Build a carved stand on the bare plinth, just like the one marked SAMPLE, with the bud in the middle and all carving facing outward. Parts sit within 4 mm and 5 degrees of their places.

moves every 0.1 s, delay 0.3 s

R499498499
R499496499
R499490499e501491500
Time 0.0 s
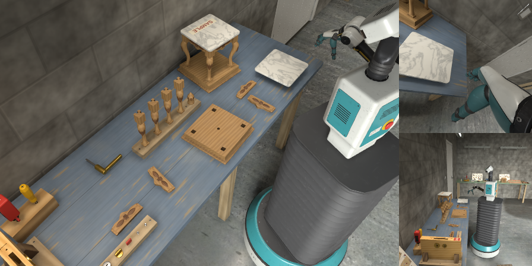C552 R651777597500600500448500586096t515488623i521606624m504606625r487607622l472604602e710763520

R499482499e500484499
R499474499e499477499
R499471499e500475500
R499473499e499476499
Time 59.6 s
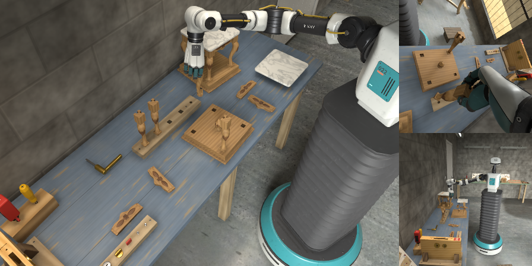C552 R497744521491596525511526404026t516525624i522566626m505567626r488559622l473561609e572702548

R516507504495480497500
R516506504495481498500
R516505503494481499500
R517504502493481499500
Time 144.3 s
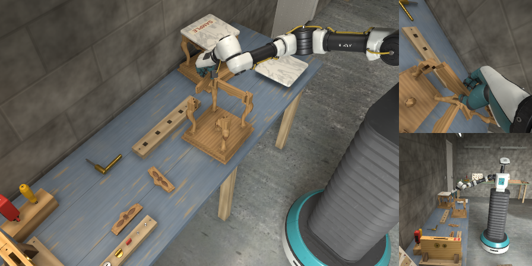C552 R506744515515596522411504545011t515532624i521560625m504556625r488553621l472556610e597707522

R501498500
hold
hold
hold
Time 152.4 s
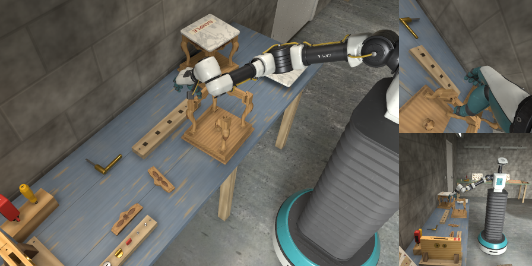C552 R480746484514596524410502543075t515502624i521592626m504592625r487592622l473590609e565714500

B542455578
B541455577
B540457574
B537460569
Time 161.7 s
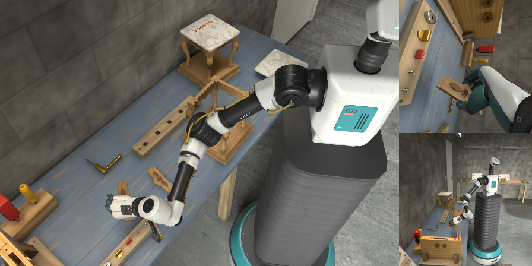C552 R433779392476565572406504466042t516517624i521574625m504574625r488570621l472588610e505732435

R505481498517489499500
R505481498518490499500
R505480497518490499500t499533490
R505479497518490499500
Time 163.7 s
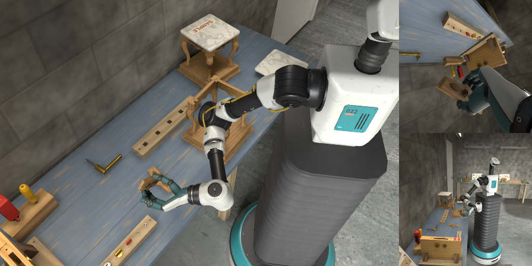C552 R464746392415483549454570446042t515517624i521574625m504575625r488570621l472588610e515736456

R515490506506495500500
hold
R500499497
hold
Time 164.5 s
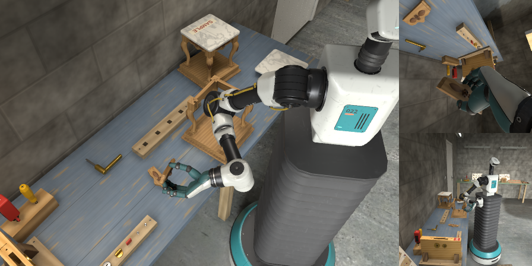C552 R476738397408477533463579451042t515517624i521574625m504575625r488570621l472588610e518734465

hold
hold
hold
hold
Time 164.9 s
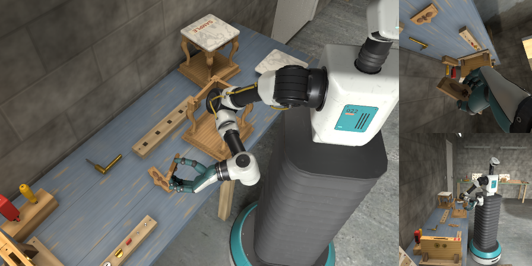C552 R480736399407477527466582454042t515517624i521574625m504575625r487570621l472588610e520733469

hold
hold
R503500497
hold
hold
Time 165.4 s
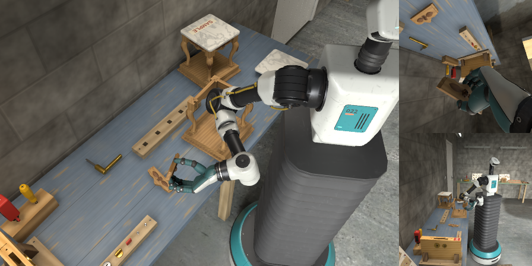C552 R479736399407477527466582454042t515517624i521574625m504575625r487570621l472588610e520734468

hold
hold
B497503494
B490510482
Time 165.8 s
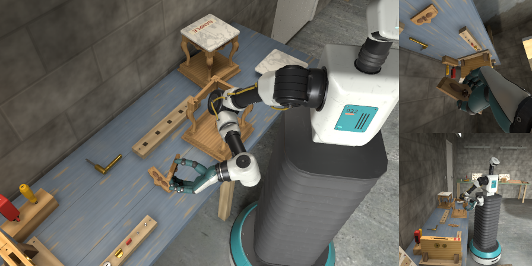C552 R480736398407477527466582454042t515517624i521574625m504575625r487570621l472588610e521735468

B483518468
B477525456
B472530446
R505498500500499501500 B468535437
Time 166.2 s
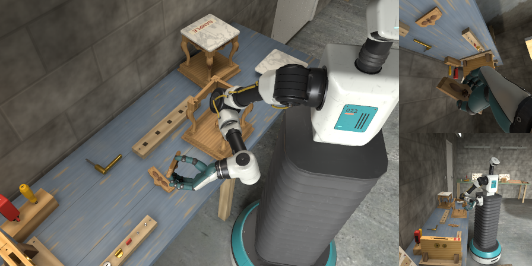C552 R482737407408477532464582456042t515517624i521574625m504575625r487570621l472588610e529735476

B465539431
B465540430
B465540430
B466539432
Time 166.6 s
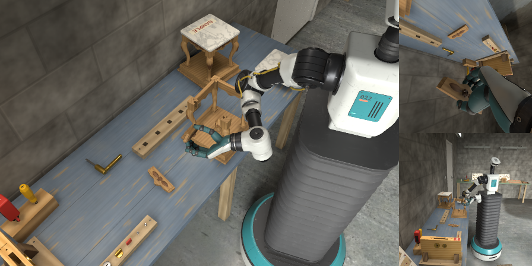C552 R499736443415476548456582463042t515517624i521574625m504575625r487570621l472588610e557736501

B469535439
B473530447
B478523458
Rt502533491 B485516470
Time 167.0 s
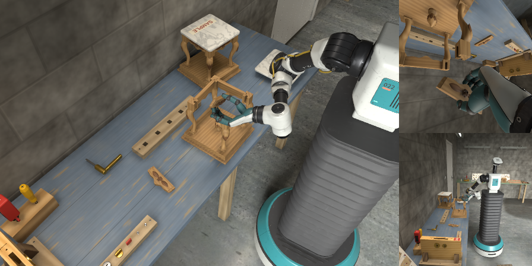C552 R524736477427476564449582472042t515517624i521574625m504575625r487570621l472588610e591736522

R497500498 B492509484
hold
hold
hold
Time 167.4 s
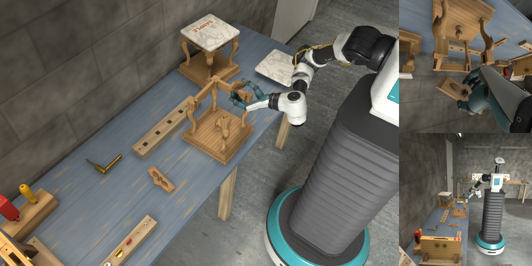C552 R537736490433476570447582477042t515517624i521574625m504575625r487570621l472588610e608735529

hold
hold
hold
hold
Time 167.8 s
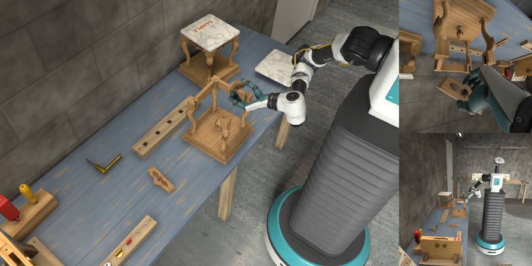C552 R536736490433476571447582477042t515517624i521574625m504575625r487570621l472588610e608735530

hold
hold
R501501497502499496500
R502504495504499491500
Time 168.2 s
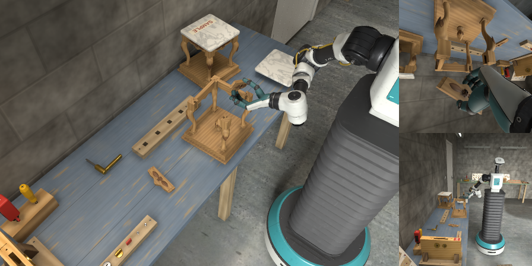C552 R537736490433476571447582477042t515517624i521574625m504575625r487570621l472588610e608735530

R503506494505498487500
R502508492506498485500
R502509492507497483500
R502510491506496483500
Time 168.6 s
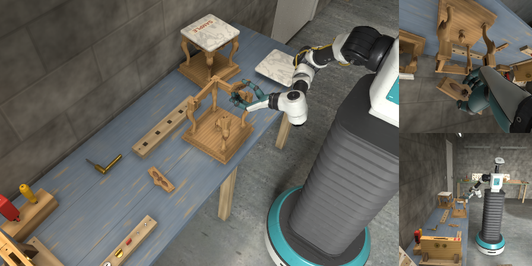C552 R537738489430480568456588480042t515517624i521574625m504575625r487570621l472588610e609737528

R502509491506495484500
R502508491505495485500
R501507492504496487500
R501505493503497490500
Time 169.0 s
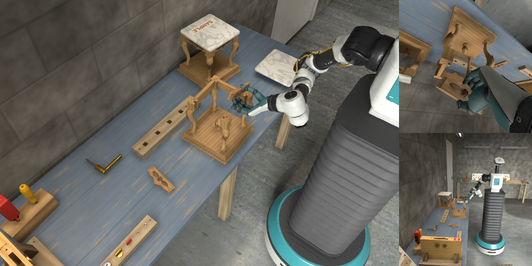C552 R537743487423491563479597487042t515517624i521574625m504575625r487570621l472588610e609741523

hold
R501500497
R501499498500500499500
hold
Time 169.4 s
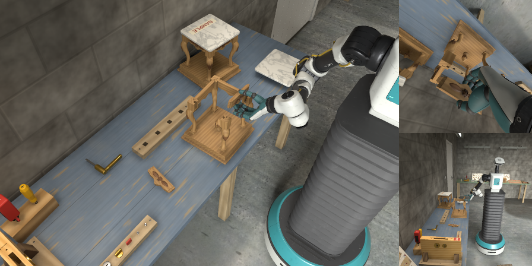C552 R537746484419500559493599491042t515517624i521574625m504575625r487570621l472588610e608742520

hold
hold
hold
hold
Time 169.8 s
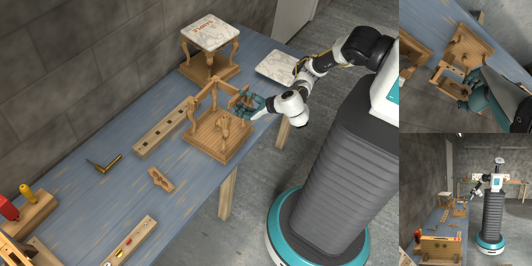C552 R537746484419501559494599491042t515517624i521574625m504575625r487570621l472588610e608742520

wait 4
R500499499
hold
hold
hold
R501509498501500499500
R500520499
R500522499501501499500
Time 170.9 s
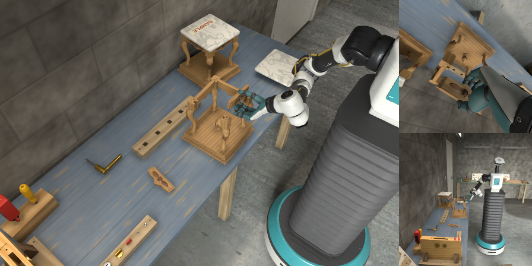C552 R537746485419501559494599491042t515517624i521574625m504575625r487570621l472588610e608742521

R501516499
R502511499
R503507501
R502504501501499499500
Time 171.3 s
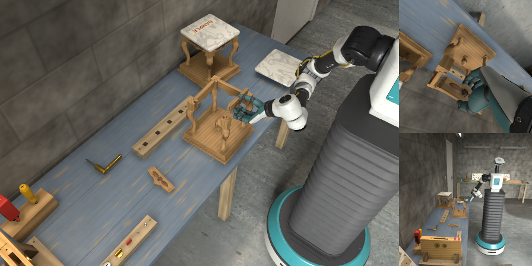C552 R537753485420501560495600493042t515517624i521574625m504575625r487570621l472588610e613744519

R502503501503499498500
R501503499504500497500
R501503498504500497500
R500502498504500497500
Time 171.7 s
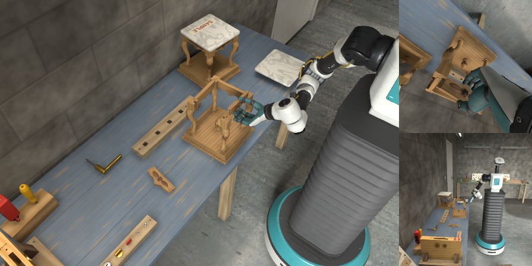C552 R538756486420501559496600493042t515517624i521574625m504575625r487570621l472588610e615744520

R500502498503500497500
R499505497502500498500
R499510496502500499500
R500513497
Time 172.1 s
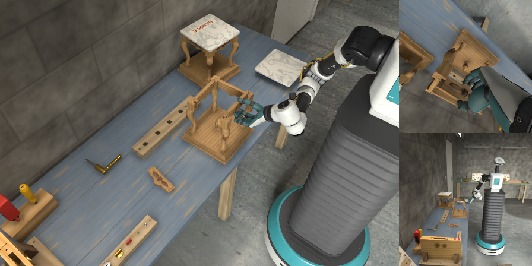C552 R538758486420501560500600499042t515517624i521574625m504575625r487570621l472588610e616746517

R500513498
R500508498
hold
hold
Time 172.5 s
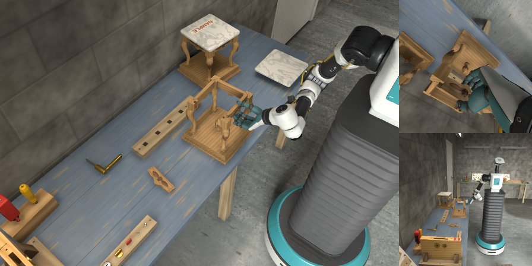C552 R538762485420501560502600501042t515517624i521574625m504575625r487570621l472588610e618748515

hold
Rt500517497i500491499m500494499r500498500
Rt499500500i500499500m500499500r500499500l500501500
Rt500498500i500502500m500502500r500502500l500502499
Rt500496500i500504500m500504500r500504500l500504499
Rt500491500i500511500m500511500r500514500l500509496
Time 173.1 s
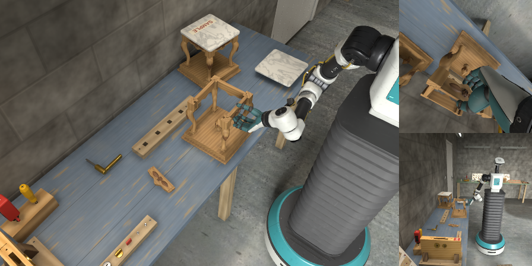C552 R538764485420501560502600501044t515516624i521574626m504575626r487571622l472588610e619748514

Rt500488500i500515500m500514500r500514500l500510496
Rt500492500i500510500m500509500r500513500l500506498
Rt500497500l500499500
Rt500501500i500499500l500495502
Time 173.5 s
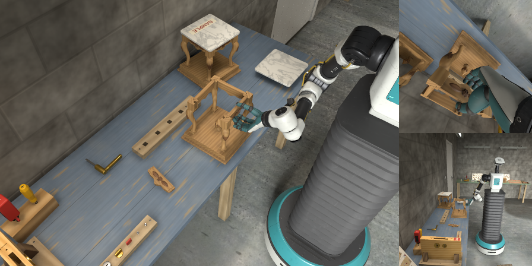C552 R538764485420501560502600501063t515507625i521585626m504585626r487583622l472596606e619748514

Rl500496502
R507499494l501494503
R518499485l501496502
R524502477498500497500t501503500m500499500r500499500l500497501
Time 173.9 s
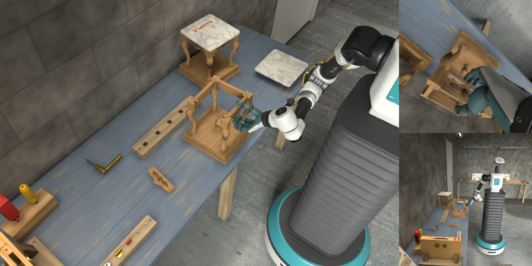C552 R538764485420501560502600501069t515505624i521589626m504589626r487589622l472594607e619748514

R521506474495498493500t501507500i500497500m501498499
R513511474492497489500t500503500i500499500m500499500r500498500l500499500
R506515476491496486500t500509500i500495500m500497500
R502516477490495484500t500501500i500500499m500499500r500497500l499500500
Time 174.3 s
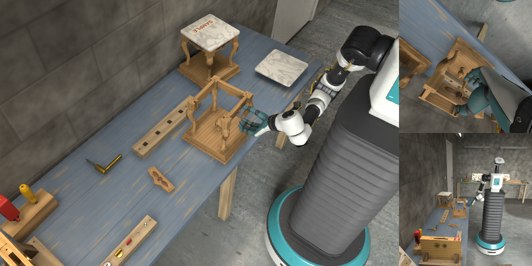C552 R545766478419507559506600498065t515508624i521588626m504588625r487588622l473588609e630753503

R502514477489493485500t500505500i500498500m500498500
R504511475489493485500t500497500i500499500m500497500r500497500l499501499
R506510473490492485500l501497500
R506508472490491485500t500501500m500499500r500498500l500500499
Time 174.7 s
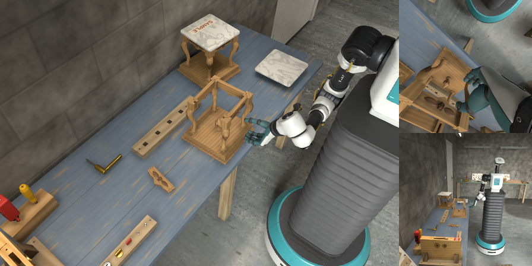C552 R547773468419531550527595485058t515513625i521585625m504586625r487586622l473585610e628755498

R507506471490490485500t500507500i500497500l499502498
R505504470490490486500t500502500i500499500m500499500r500497500l498503498
R501503469490490487500t500508499i500495500m500496500
R495501467489490487500t500500499i500499500m500499500r500497500l500499499
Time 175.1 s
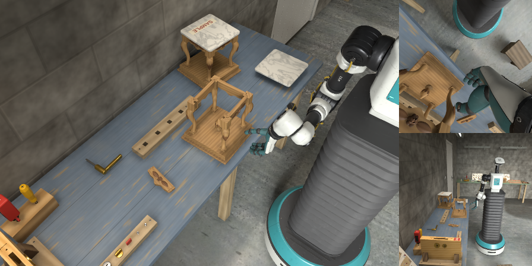C552 R550778457423554534549584478055t515514625i521583625m504584625r487583622l474582611e624756495

R489500465488490487500t500505500i500497500m500499500
R486497464488491487500t500499500i500499500m500499500r500498500l500498500
R486493465488491487500t500504500i500497500m500498500
R488488467488491486500t500499500i500499500m500499500r500497500l500498500
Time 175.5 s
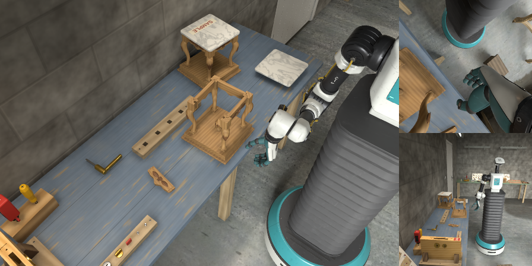C552 R549780443431571514567570474048t515518624i521580626m504582625r487580622l473582609e612755493

R491484470489492485500t500504500i500497500m500499500
R493478473490493484500t500498500i500497500m500495500r500497500l500497500
R494473475490493484500t500503500m500498500l500498500
R496467479490494483500t500499500i500498500m500496500r500498500l500498500
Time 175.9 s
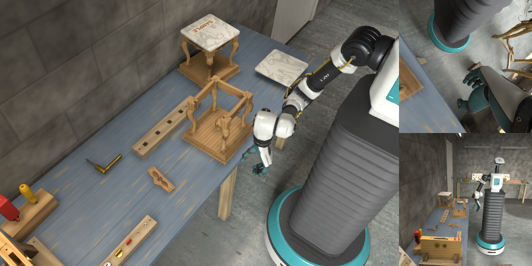C552 R544776429446584494582551474044t515520624i521578626m504580625r487578622l473580609e593749494

R498463483490495482500t500503500i500497500m500499500
R500457487491495482500t500508499i500495499m500498499
R501454490492496483500t500498500i500499500m500498500
R502456492493497485500i500502500
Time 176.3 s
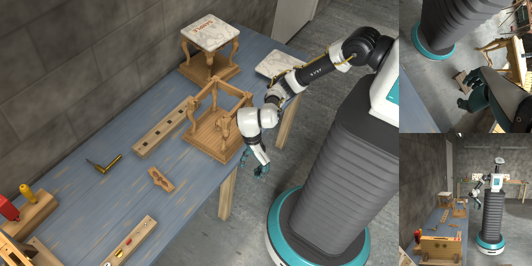C552 R544765420468592479594527477039t515521624i521574626m504576625r487575622l473577609e575737495

R503463494494498487500
R503475496496498491500i500501500
R502488498
R501496499
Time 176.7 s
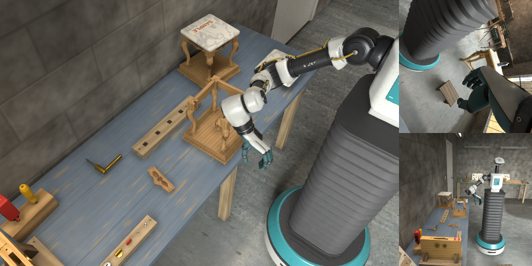C552 R545748416490594468598504480039t515520624i521574625m504574625r487575622l473577609e563725497

hold
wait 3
R501499501
hold
hold
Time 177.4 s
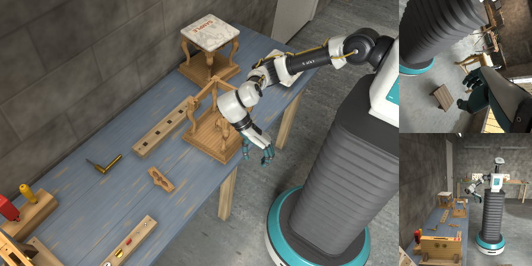C552 R545745416493594467598500481040t515519624i521574625m504574625r487575622l473577609e562723497

hold
B499498496
B497493484
B495487467
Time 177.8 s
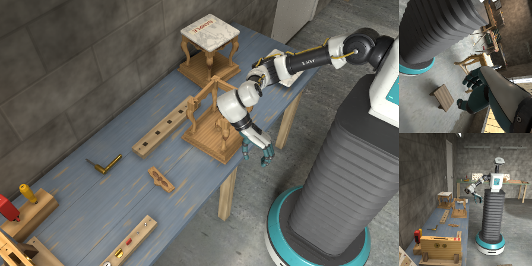C552 R545745416493594467598500481040t515519624i521574625m504574625r487575622l473577609e562723497

B492481452
B490476441
B489473436
B489473433
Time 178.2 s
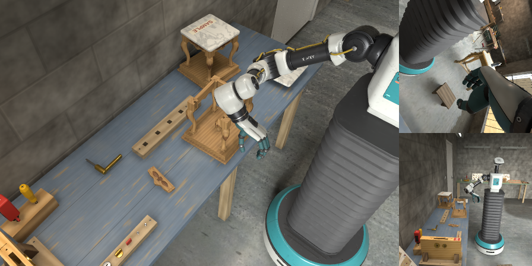C552 R540745431490594468596501473040t515519624i521574625m504574625r487575622l473577609e564722512

R503498497 B489475437
B491479447
B493485462
B496491477
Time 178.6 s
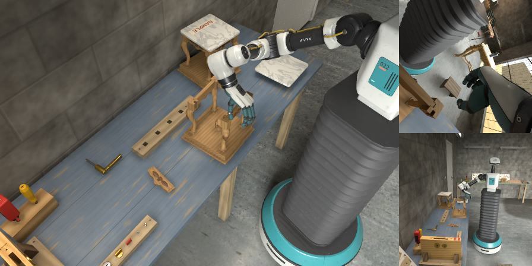C552 R533745467485594470589500454040t515519624i521574625m504574625r487575622l473577609e572723540

hold
hold
hold
hold
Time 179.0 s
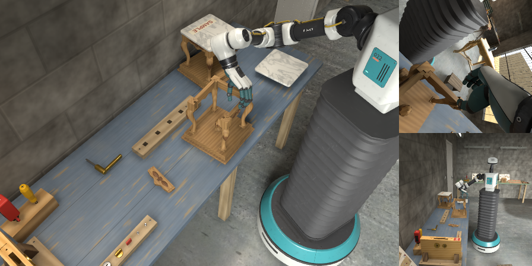C552 R534745481482594471585500448040t515519624i521574625m504574625r487575622l473577609e577723551

hold
hold
hold
hold
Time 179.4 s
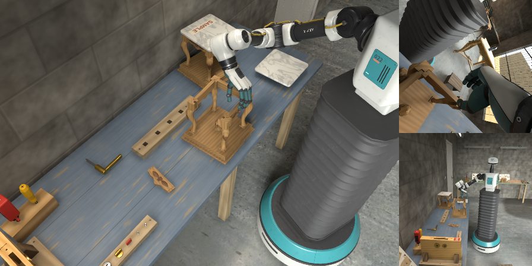C552 R533745480482594471585500448040t515519624i521574625m504574625r487575622l473577609e577723551

hold
hold
hold
hold
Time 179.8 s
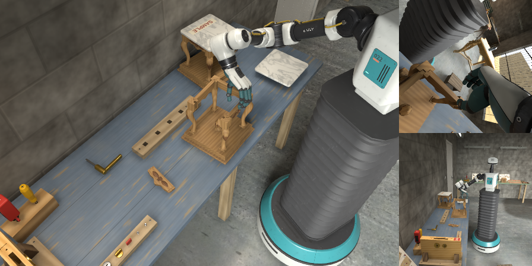C552 R533745481482594471585500448040t515519624i521574625m504574625r487575622l473577609e577723551

hold
R499509500
R498520500500499500500r500499500l500499500
R498526499t500505500i500497500m500498500
R499526499t500502500i500498500r500498500l500498500
R500524500t500505500i500497500l500498500
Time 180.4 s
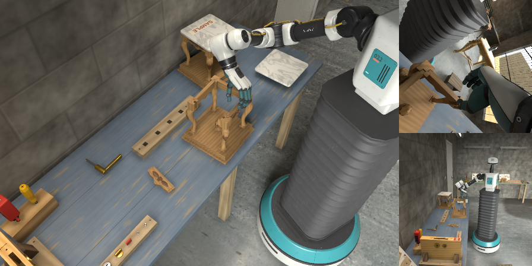C552 R533748481482594471585500448040t515519624i521574625m504574625r487575622l473577609e578725550

R501519500t500499500i500499500
R501511499t500499500i500501500
R501503499i500501500
hold
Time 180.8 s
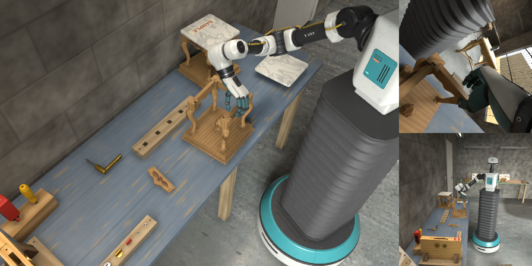C552 R532758481483594471586500449034t515523624i521571625m504572625r487573622l472575609e581731546

Rt500504500i500495500m500495500r500494500l500495500
hold
Rt500504500i500495500m500495500r500494500l500495500
Rt500503500i500495500m500495500r500494500l500495500
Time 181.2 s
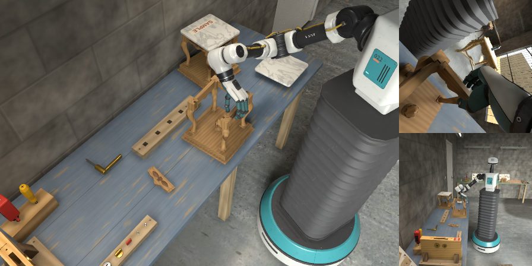C552 R532761481482594471586500449034t515522624i521571625m504571625r487572622l472574609e582731546

Rt500503500i500495500m500495500r500494500l500495500
Rt500503500i500495500m500495500r500494500l500495500
Rt500504500i500495500m500495500r500494500l500495500
Rt500504500i500495500m500495500r500494500l500495500
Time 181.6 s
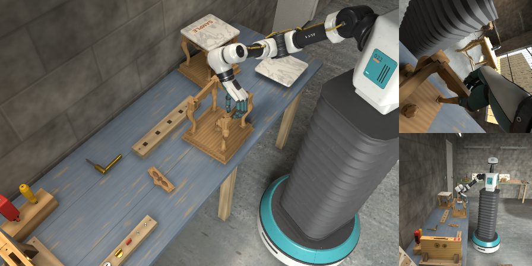C552 R532761481482594471586500449022t515527624i521564625m504564625r487563622l472567609e582731546

Rt500504500i500499500m500495500r500494500l500495500
Rt500499500m500495500r500494500l500495500
Rm500494500r500495499l500495500
Rt500505499i500496499m500499499r500498499l501496500
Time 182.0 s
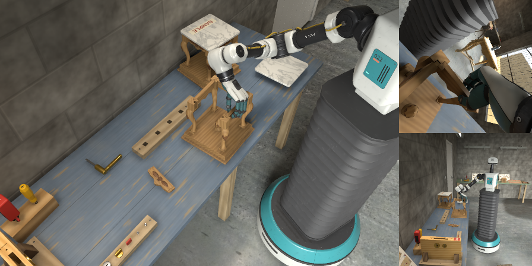C552 R532760481482594471586500449015t515530624i521561626m504558626r487556622l472560609e582731546

Rt501515497i500492498m500499499
Rt501522494i499490497m500498498
Rt501522493i499488496m500496498r501497499
Ri499486495m501494497l500498500
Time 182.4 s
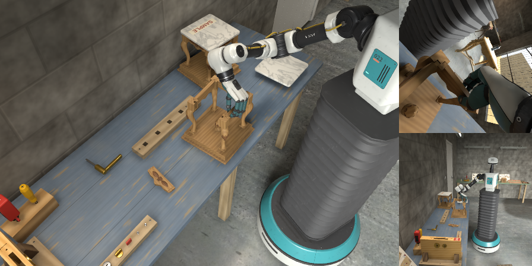C552 R532760481482594471586500449013t516530624i521560626m504556626r487553621l473555609e582731546

Rm501493497r501496498
hold
hold
R501484499
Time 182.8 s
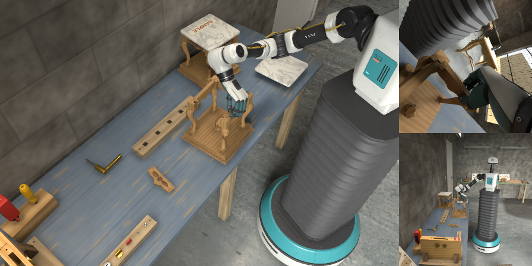C552 R532760481482594471586500449011t516532624i521560626m504556625r488553622l473553609e582731546

R501470499
R499463499500503500500
R497465498501506500500
R493476497503512500500t501521493i500487496m500495498r500498499
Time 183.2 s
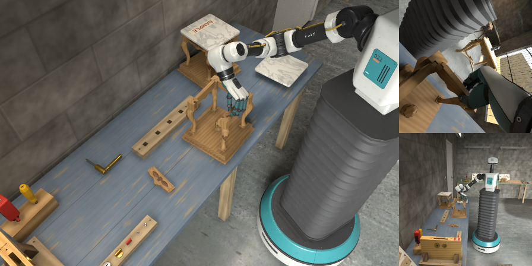C552 R532755481482594471586500449011t516531625i521560626m504556625r488552621l473553609e580728548

R490489495504517500500
R489496495504519500500
R488496495503520500500
R488495495502520500500
